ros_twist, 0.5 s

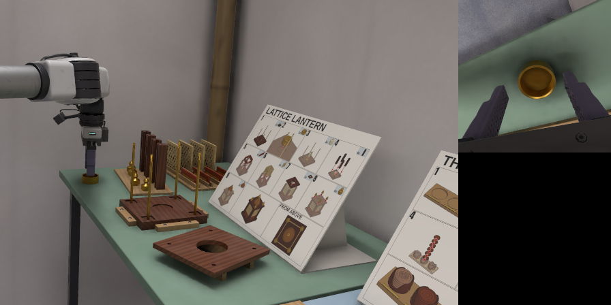R 589 563 43, 0 -1 -100, 0 100 -1, 66. Base. Camera 494 -835 420, 33 92 -22, 94 -32 9

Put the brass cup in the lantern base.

twist: {linear: {x: 0.004, y: 0.003, z: -0.044}, angular: {x: 0.00, y: 0.00, z: 0.00}}
gripper: {position: 0.066}
cmd_vel: {linear: {x: 0.000, y: 0.000}, angular: {z: 0.000}}
